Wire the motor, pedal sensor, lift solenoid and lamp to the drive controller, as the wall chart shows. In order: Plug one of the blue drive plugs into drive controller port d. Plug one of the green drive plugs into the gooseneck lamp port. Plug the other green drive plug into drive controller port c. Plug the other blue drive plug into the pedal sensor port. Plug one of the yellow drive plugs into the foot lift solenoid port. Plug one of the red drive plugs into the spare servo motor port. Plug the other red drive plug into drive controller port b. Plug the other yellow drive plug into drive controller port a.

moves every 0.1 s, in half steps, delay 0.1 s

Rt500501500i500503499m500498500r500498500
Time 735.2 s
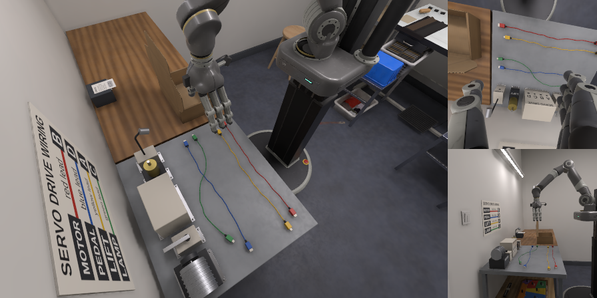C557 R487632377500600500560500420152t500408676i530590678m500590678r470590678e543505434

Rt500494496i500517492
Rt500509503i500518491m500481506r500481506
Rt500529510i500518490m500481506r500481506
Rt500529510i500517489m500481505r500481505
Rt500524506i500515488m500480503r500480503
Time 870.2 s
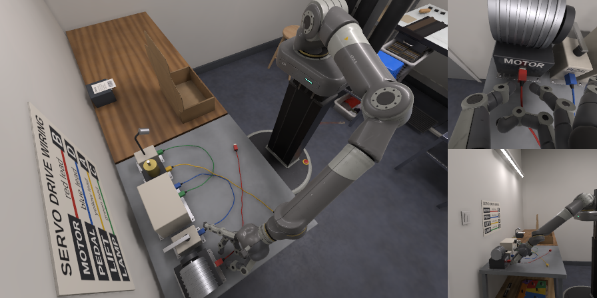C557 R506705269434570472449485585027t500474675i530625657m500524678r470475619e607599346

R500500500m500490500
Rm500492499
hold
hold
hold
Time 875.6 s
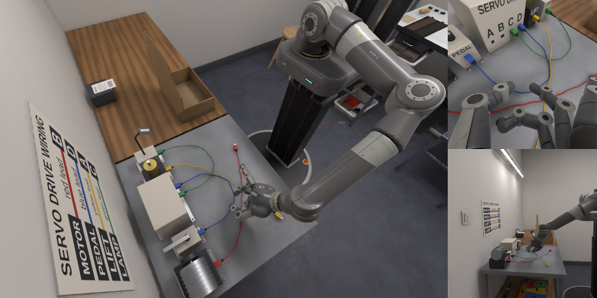C557 R515695319436571530535492593028t500473676i530625657m500524678r470475619e627599353

R502500564500538502500e496534502
R502502564500538500500e494534502
R502500562498538500500e490528500
R502500562498538502500e490524500
R500500564500538502500e486530500
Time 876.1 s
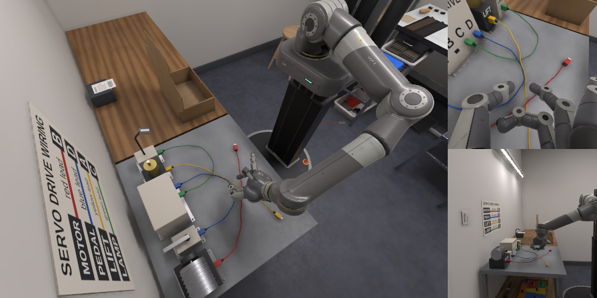C557 R516694337449571549566495575028t500473676i530625657m500524678r470475619e627607354

R500500564500538502500e480524496
R500500564500538502500e478524496
R500500564500536500500e480528498
R500500564500536502500e480530500
R500500564498538502500e476518496
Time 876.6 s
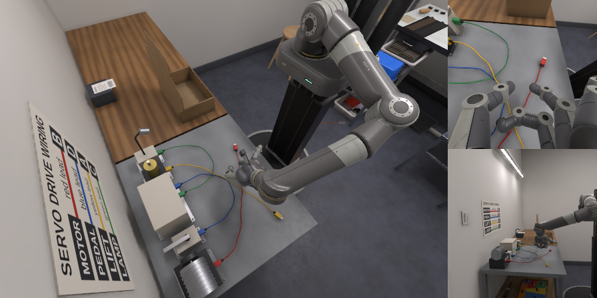C557 R517695355468571563588497547028t500473676i530625657m500524678r470475619e623614353

R500502566498538502500
R500508576500536502500e470494488
R504514582502532502500e474494490
R506524580500520500500e488500496
R504530568e498504500
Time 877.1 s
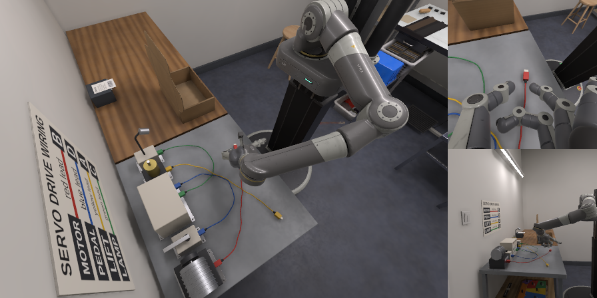C557 R518697375488571570599500517028t500473676i530625657m500524678r470475619e616616351

R504528548e500500500
R504522526502500500500
R502512512
hold
hold
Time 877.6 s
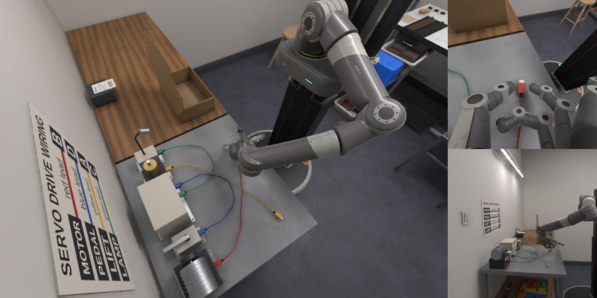C557 R518703385489570570599500515028t500473676i530625657m500524678r470475619e616617352

hold
hold
R500514498e496490496
R502528498498498500500e494494496
R500530500e494498498
R500528500e492502498
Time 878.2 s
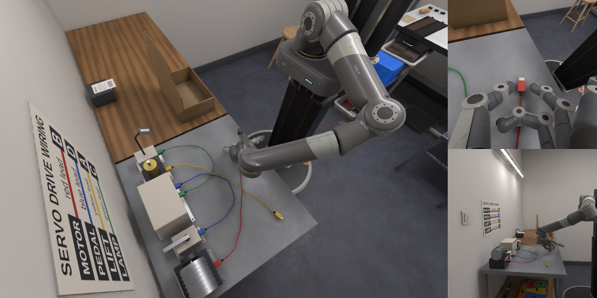C557 R519707385489571569599500516028t500473676i530625657m500524678r470475619e615616351

R500520500e492500498
R500512500e492494496
R500504500e498494498
Re502498500
hold
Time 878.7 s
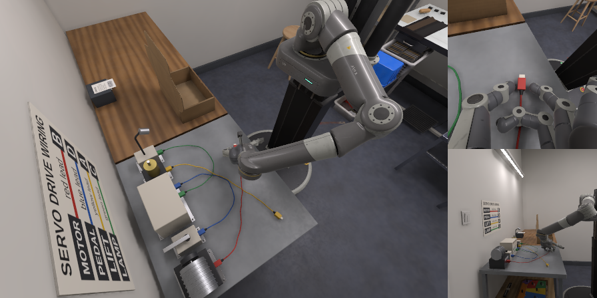C557 R519711384489571569599500516028t500473676i530625657m500524678r470475619e613616350

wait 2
Rt500510500m500484495
hold
Rm500485495
Rt500508499m500486495
Rt500512497m500485494
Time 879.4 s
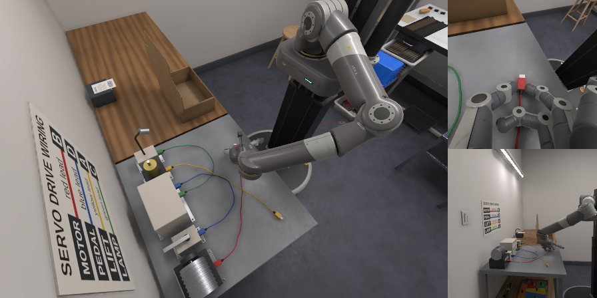C557 R519711384489571569599500516013t500478677i530625657m500514675r470475619e613616350

Rt500516495
Rt500520493
Rt500522491
Rt500523490
hold
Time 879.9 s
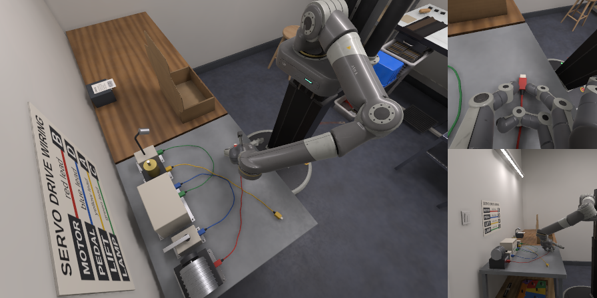C557 R519711384489571569599500516011t500483677i530625657m500517676r470475619e613616350

hold
hold
hold
R500484496e508500502
R500464488500496500500
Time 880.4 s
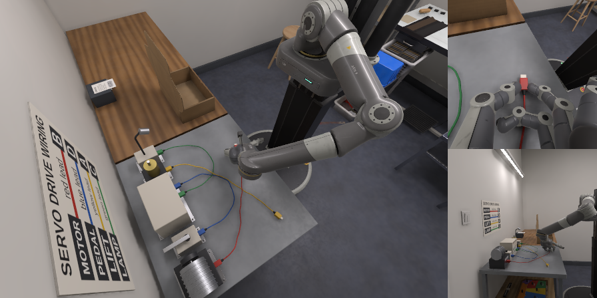C557 R519711384489571569599500516011t500486676i530625657m500520677r470475619e613616350

R498450478500484500500
R494446468502472498500
R490456464502468498500
R484468462502466498500
R480480464502464498500
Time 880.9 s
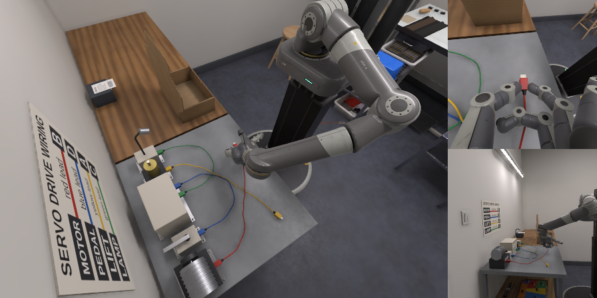C557 R517699378477571566594499534011t500486675i530625657m500521677r470475619e621609352

R480486462502464498500
R478492460502464498500
R476496460502464498500
R474498462502464498500
R476500462502464500500
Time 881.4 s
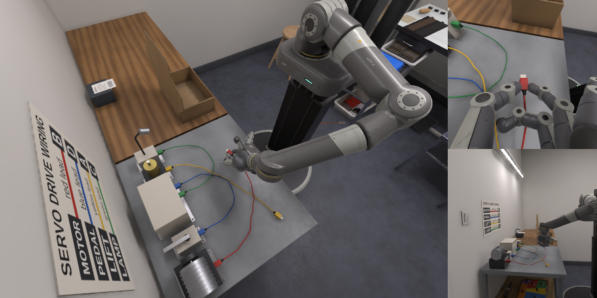C557 R511695367458571557577495563011t500487675i530625657m500521677r470475619e627607354

R476500462502464500500
R474500462502464500500
R474500462502464498500
R476500462500464498500
R474500462500462500500
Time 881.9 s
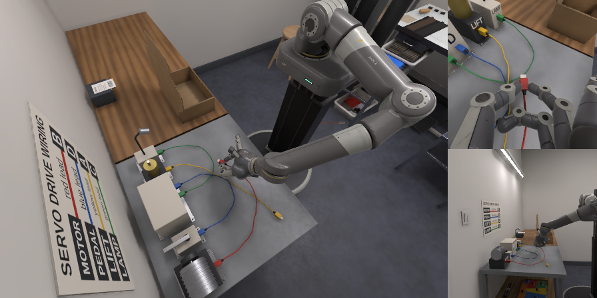C557 R503695355442570541551492585011t500487675i530625657m500521678r470475619e629606355

R474500462502462500500
R474498464502464500500
R474500464502464500500
R472502464502464500500
R472502464502464500500
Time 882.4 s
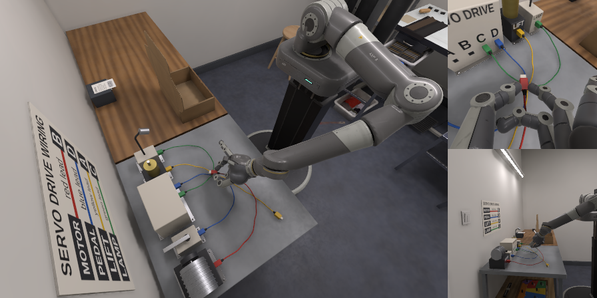C557 R496695344432570521519490598011t500487675i530625657m500521678r470475619e627600353

R472500464502464500500
R472502464502464500500
R470504466502464500500
R468506466502464500500
R464508462500464500500
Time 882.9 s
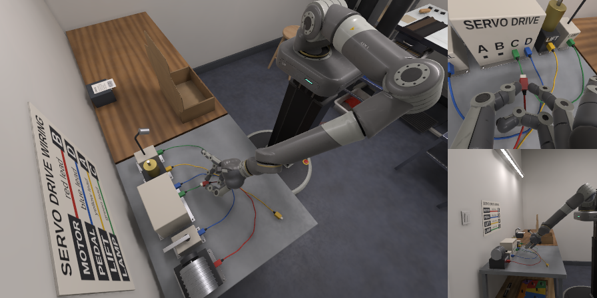C557 R488696333428570499485486598011t500487675i530625657m500521678r470475619e609581347

R462512458500466500500
R456520458500474500500
R454526460498486500500
R464524470
R476518484498498498500
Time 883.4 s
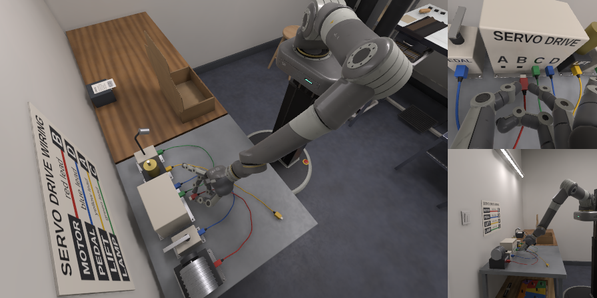C557 R477700322430569482461484591011t500487675i530625657m500521678r470475619e581572346

R488508494
hold
hold
hold
hold
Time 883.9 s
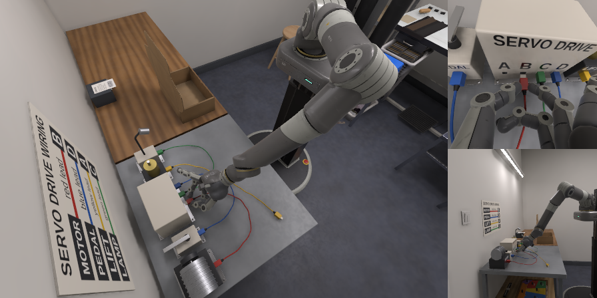C557 R473703320430569481460485591011t500487675i530625657m500521678r470475619e577574346

R498502502502502502500
R498504500504502502500
R496502496506502502500
R492498494506502502500
R492500494502502502500
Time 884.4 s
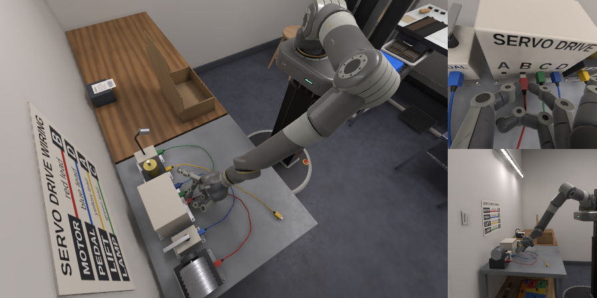C557 R473703320429569483461482591011t500487675i530625657m500521678r470475619e581578345

R492500496
R492500496
R490500494
R490500494
R488500494
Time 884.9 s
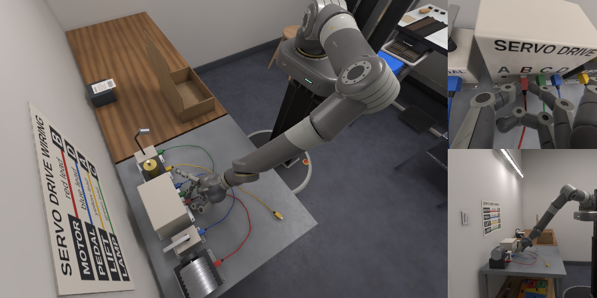C557 R471703318429569485463481591011t500487675i530625657m500522678r470475619e583581345

R488500494
hold
R496500500
R500500502
R500500502
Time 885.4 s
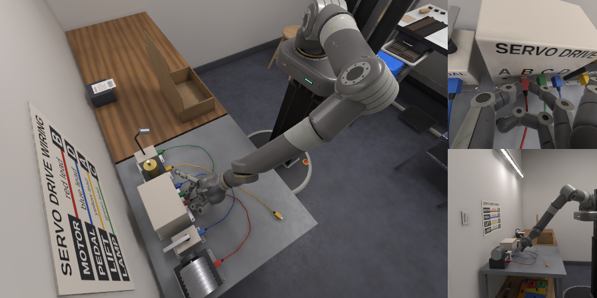C557 R471703318429569485462481591010t500489674i530625657m500522678r470475619e582581345

R500500502
hold
hold
Rt500485500m500499500
Rt500488498
Rt500490496
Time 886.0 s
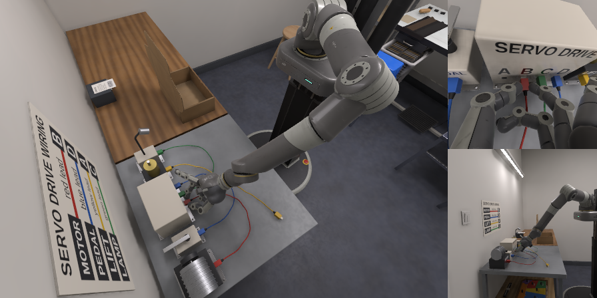C557 R471703318429568485462481591012t500487674i530625657m500522678r470475619e582581345

Rt500490499m500501500
Rt500496501
Rt500500503
hold
Rt500501502m500501500
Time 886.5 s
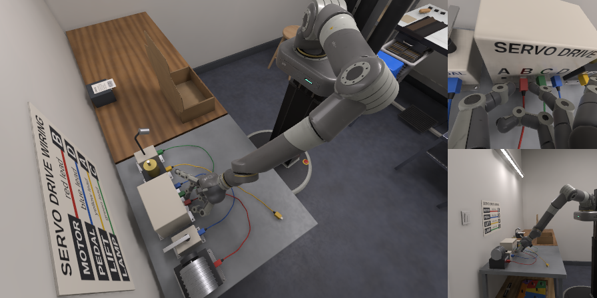C557 R471703318429568485462481591025t500474673i530625657m500523678r470475619e582581345

Rt500499502
Rt500498501m500501500
Rm500501500
Rm500501500
R500500502
R504504510500492498500
R510506518498484496500
R510506522496482496500
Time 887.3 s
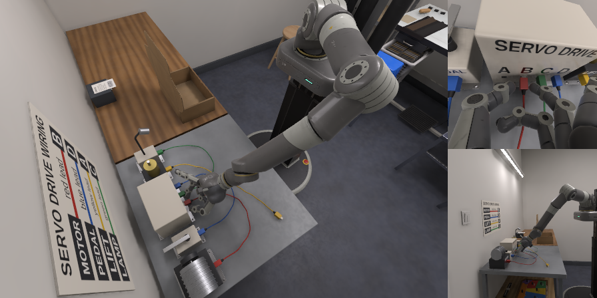C557 R471704319429569483460481590027t500474676i530625657m500524678r470475619e579579345

R512506518494482496500
R510504508496488496500
hold
R500502502
hold
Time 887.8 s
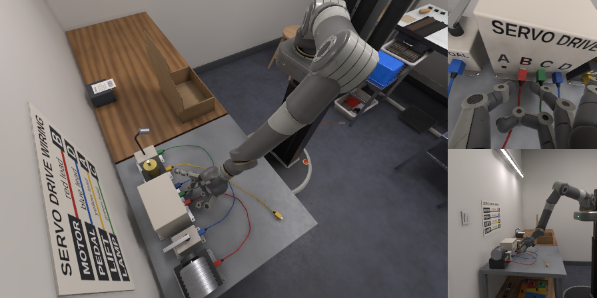C557 R474705322434570473449485585027t500474676i530625657m500524678r470475619e565569349

hold
hold
Rt500509500m500491501
hold
Rt500508500m500490500
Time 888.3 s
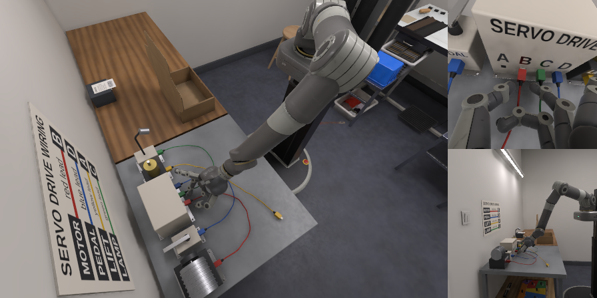C557 R474705322434570473449485585024t500475676i530625657m500523679r470475619e564569350

Rm500492499
hold
hold
hold
hold
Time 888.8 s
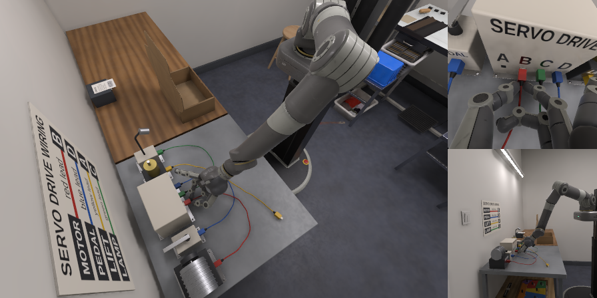C557 R473705322434570473449485585004t500483676i530625657m500511678r470475619e564569349

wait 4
R496498498
R490498494
R488498494
R486496492
R484496488t500500501
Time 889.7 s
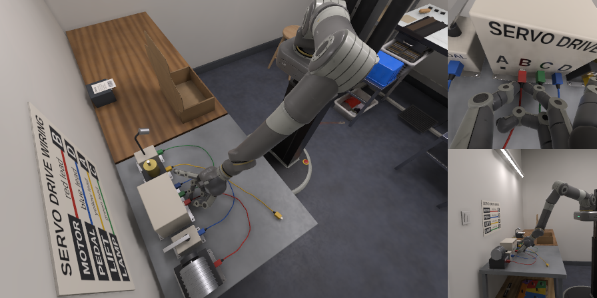C557 R472705322434571473449485585004t500483676i530625657m500510678r470475619e564569350

R480494486t500501501
R478496486
R480498488
R480498488
hold
